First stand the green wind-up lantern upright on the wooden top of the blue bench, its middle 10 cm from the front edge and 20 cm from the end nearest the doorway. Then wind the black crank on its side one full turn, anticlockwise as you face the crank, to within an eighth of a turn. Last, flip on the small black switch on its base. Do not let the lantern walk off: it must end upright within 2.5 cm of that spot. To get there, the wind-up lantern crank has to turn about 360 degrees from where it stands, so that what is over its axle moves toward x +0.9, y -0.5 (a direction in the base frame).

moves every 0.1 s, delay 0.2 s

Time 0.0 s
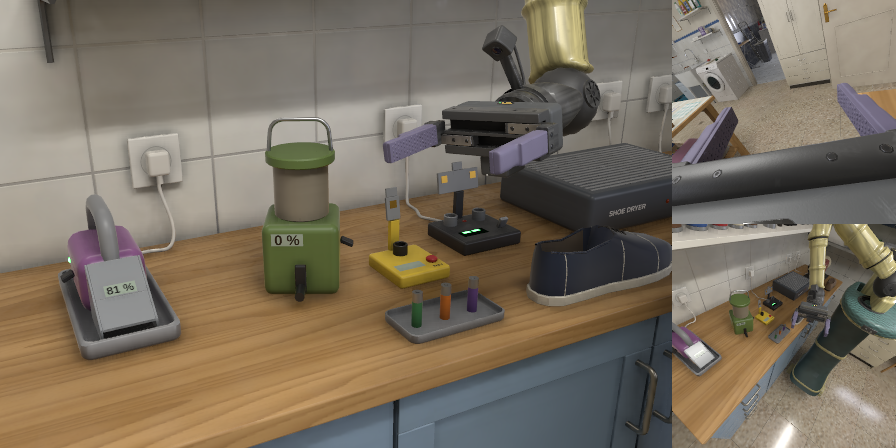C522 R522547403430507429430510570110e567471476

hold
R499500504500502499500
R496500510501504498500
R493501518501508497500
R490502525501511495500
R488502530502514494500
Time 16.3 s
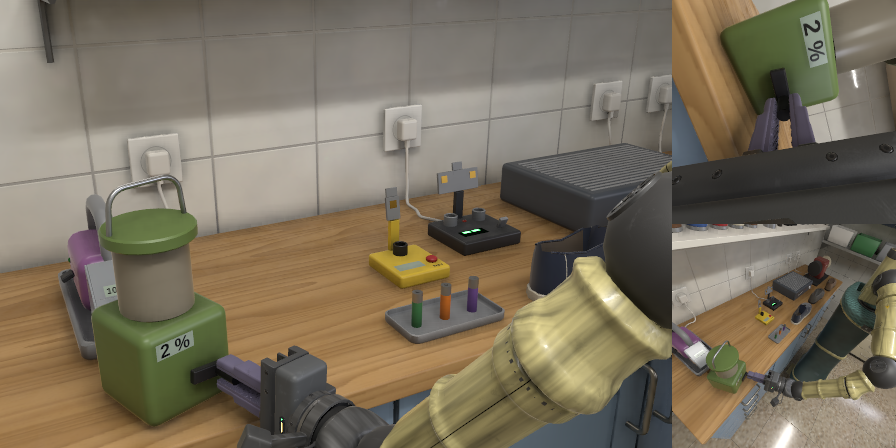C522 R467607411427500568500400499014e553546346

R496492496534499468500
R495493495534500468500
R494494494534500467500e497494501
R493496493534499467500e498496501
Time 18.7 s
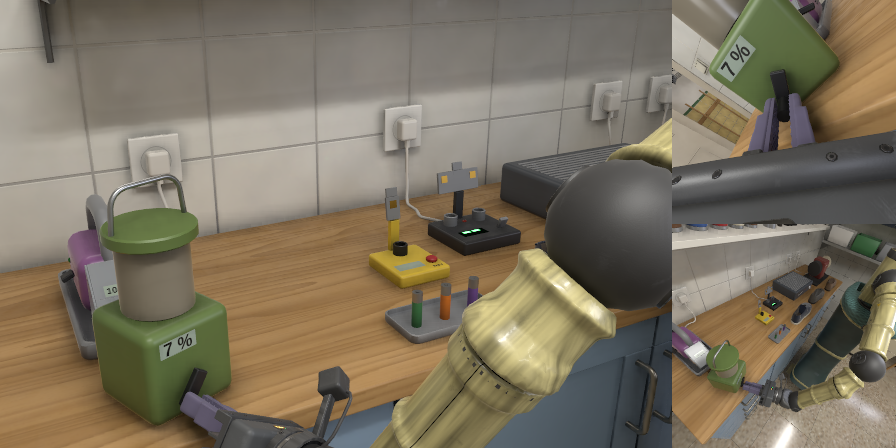C522 R460612404426499567557552563013e546547355

R502502503505501494500
hold
R501501501500501499500
hold
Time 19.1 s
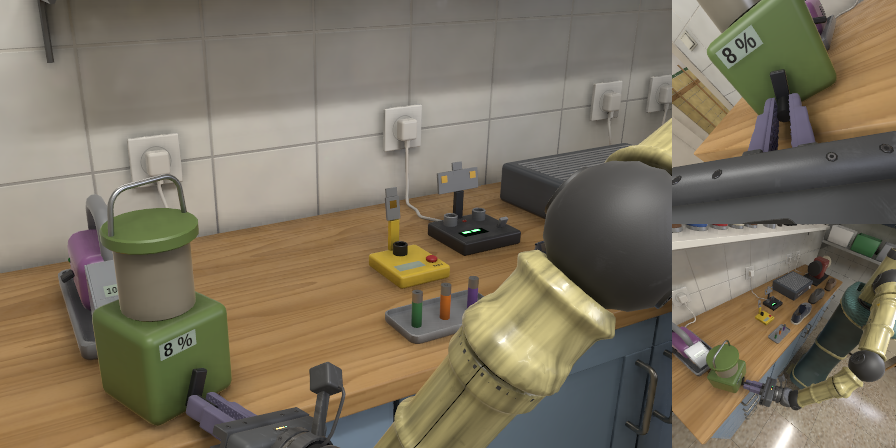C522 R461613405426499567564533570013e546548356

hold
R501500501499501500511
R502499500
R506497494e505496490
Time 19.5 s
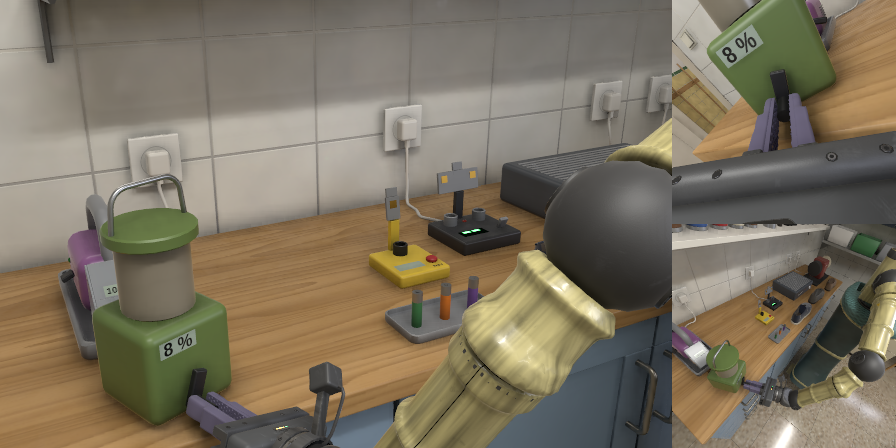C522 R461613405426499567564532570015e546548356

R512495489499499499500
R518492491499494497500
R521489497499488494500
R518488509499484492500
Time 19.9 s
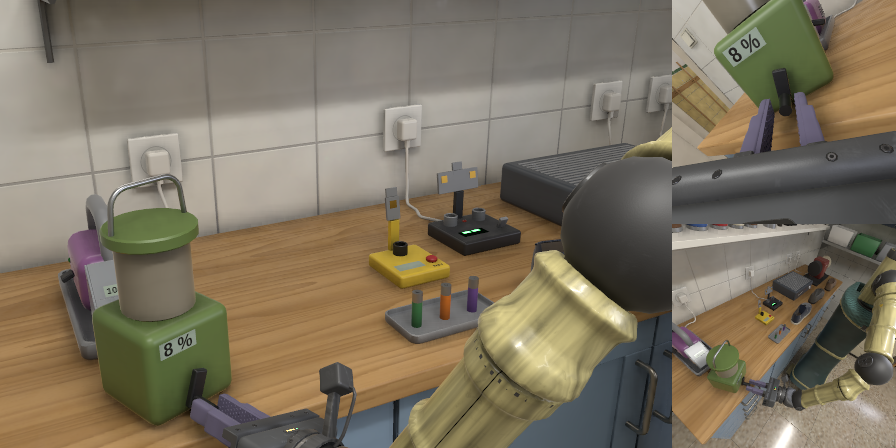C522 R465612402425501566563532571024e548546351

R512488519499482490500e518499480
R507493518500487492500e506498493
R503497507500495496500e487487509
Re476478519
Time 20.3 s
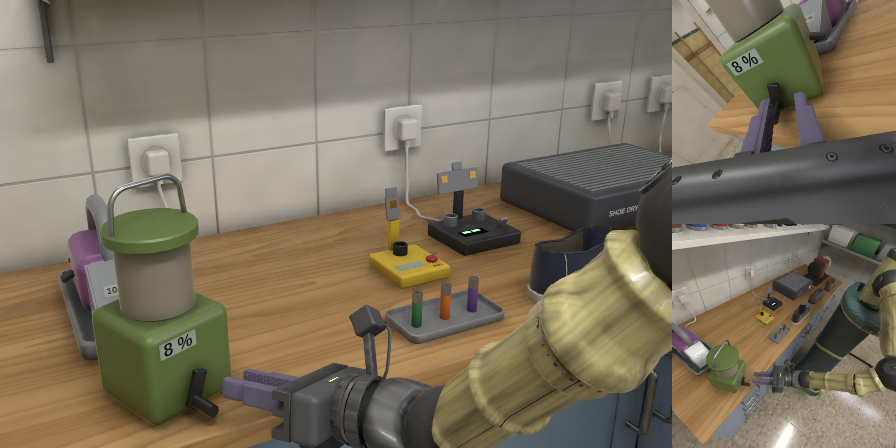C522 R471607407412512547548525584024e555540341

Re474476523
R500499500e474479527
Re477481527
Re478485530
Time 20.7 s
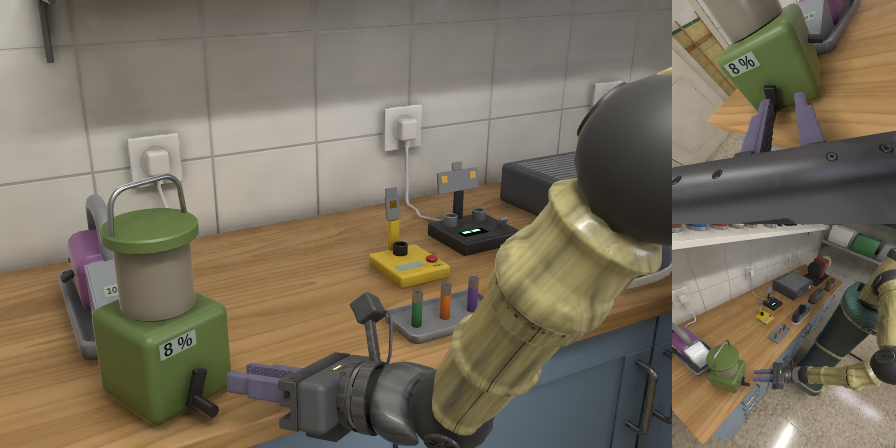C522 R472607407412513545547524585024e547532347

Re479486532
Re480488534
Re482490535
R500499500e484492536
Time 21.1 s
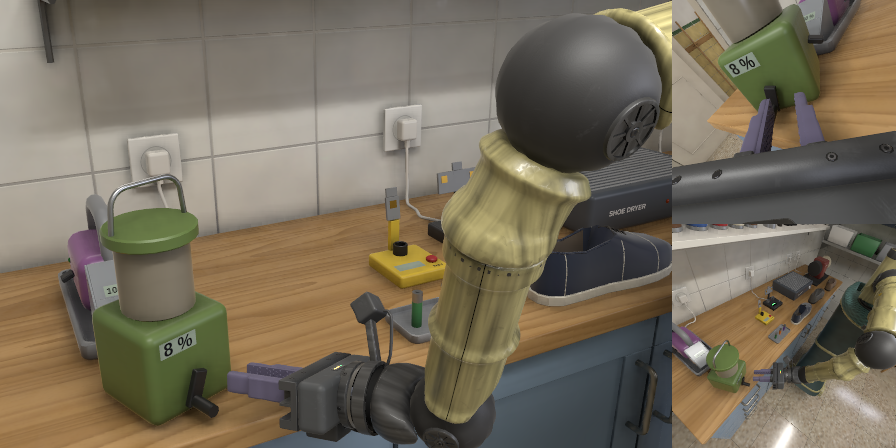C522 R472607408412513545547524585024e537525359

R500499500499499501500e486494537
R501497506499494498510e490491528
R505493516500484493500e495483513
R507489522500477490500
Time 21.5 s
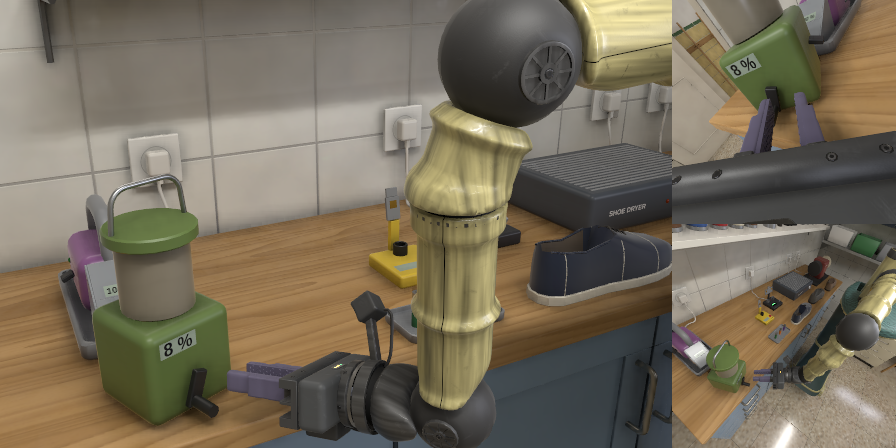C522 R472607408411513544546525585024e530521375

R507489524500475490500
R504492525501475492500
R500494523503474495500e493500530
R497495520503473497500
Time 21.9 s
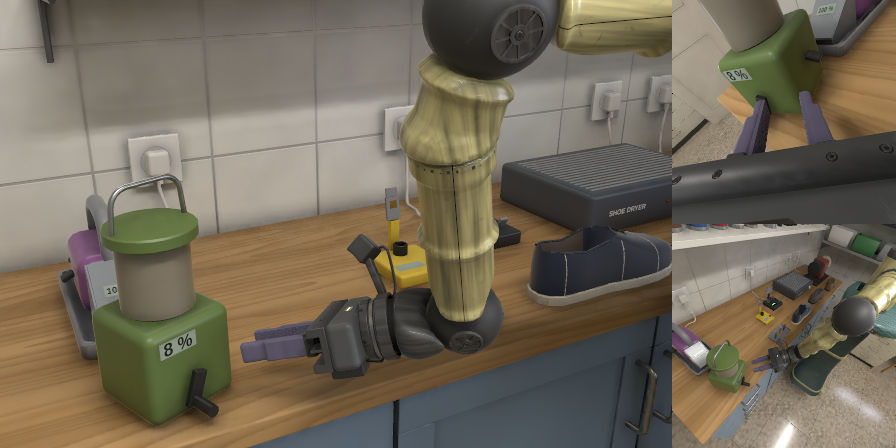C522 R474602417404526514519520596034e527513382

R495496519503473499500
R493498517504473501500
R491500515504473503500e499521536
R490500515504474504500e501521540
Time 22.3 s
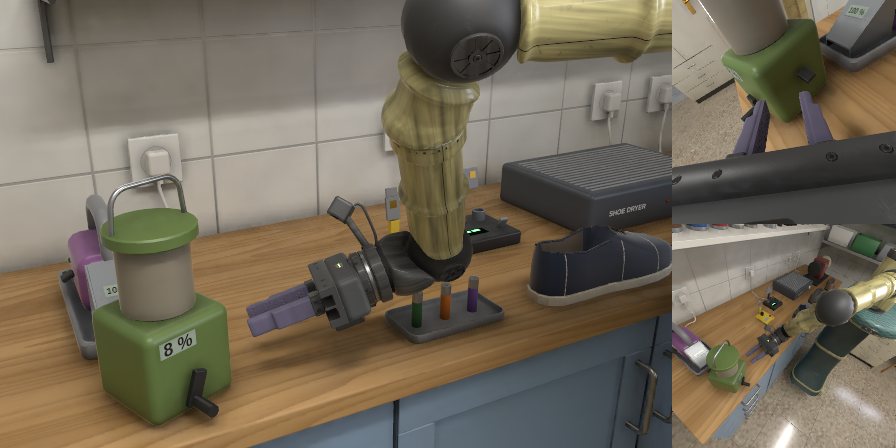C522 R472600426407529477481514597034e525516395

R489500516503474505500e504524540
R490501514503475506500e506527538
R491502513503478506500
R492501510503483504500
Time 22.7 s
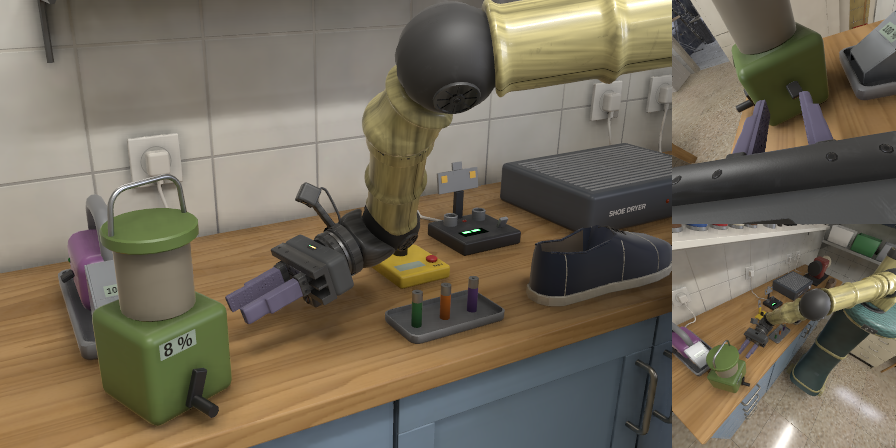C522 R468600433421526444444507582034e525526411

R494500507502488503500
R497500504501493502500
hold
hold
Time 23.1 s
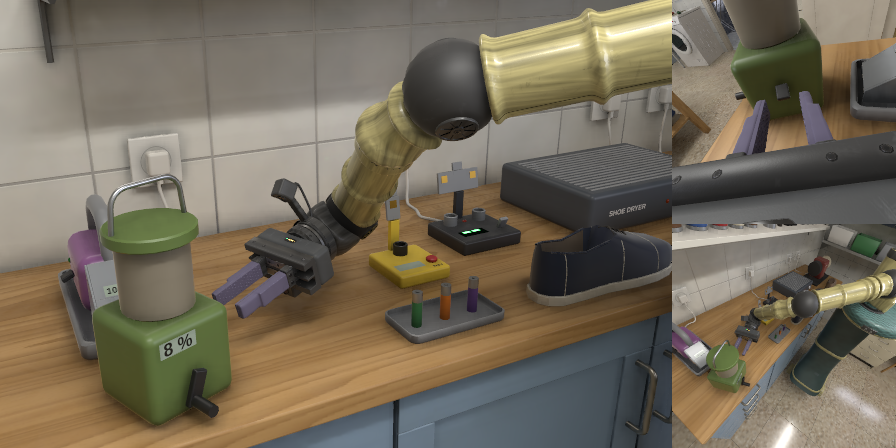C522 R465601437435524428426500567034e528535424

hold
R497501496500500500494
R494502492
R492503489
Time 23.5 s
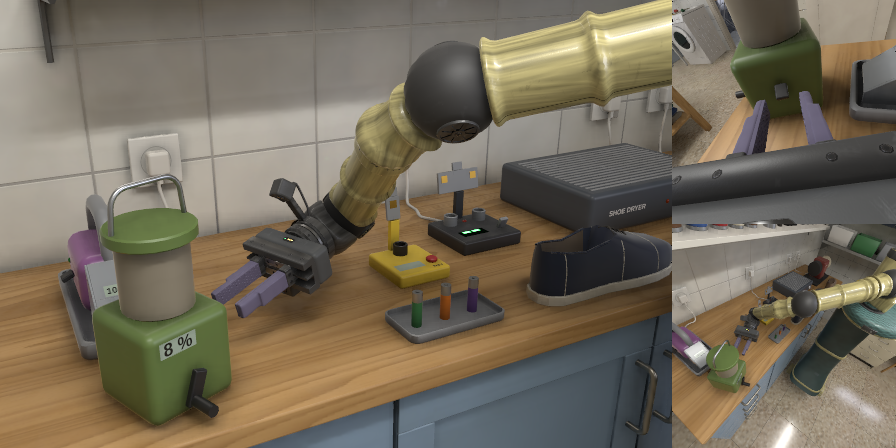C522 R464601437436524427425500566034e528536426

R491503489
R492503490
R494502492
R497501495
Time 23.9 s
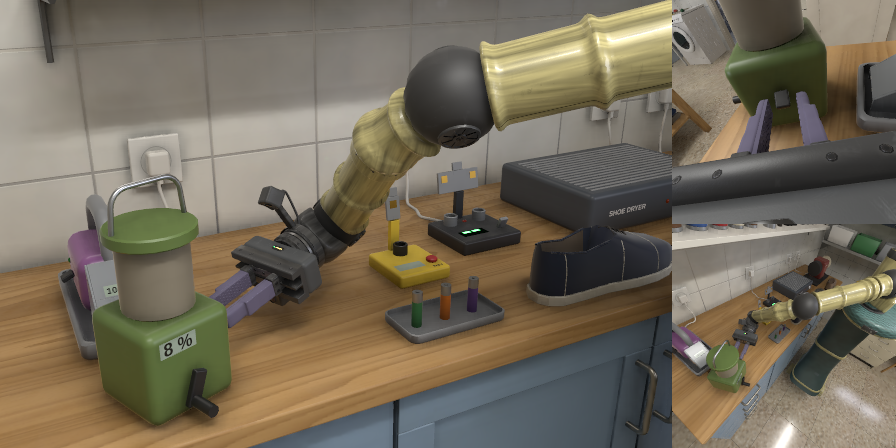C522 R461603432436524427425500566028e528537424

hold
hold
R501499501500501500472
hold
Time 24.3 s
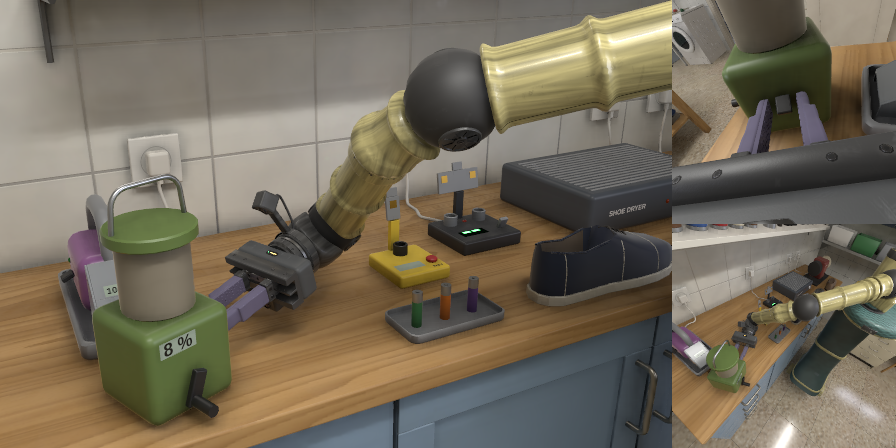C522 R460603430436524427425500566028e528537422

R500500500
hold
hold
hold
R500500500504500497500
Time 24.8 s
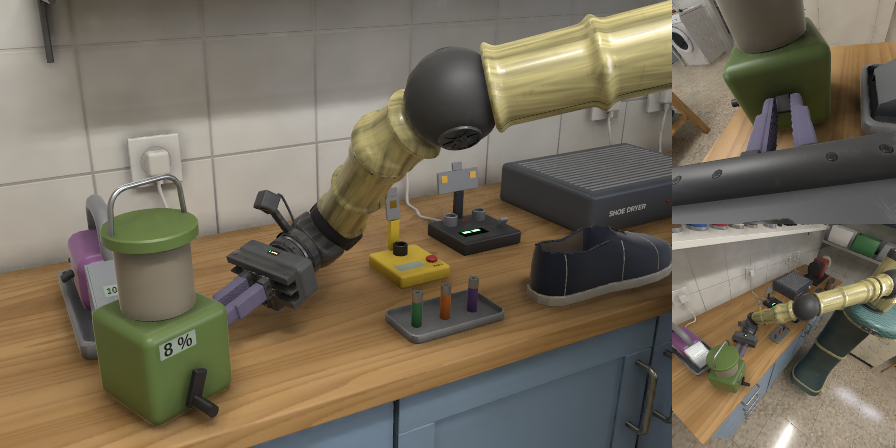C522 R460603431435524428425500567016e528537422

R500499500508500492500
R500499500512499489500
R500499500514500488500
R500499500514500487500
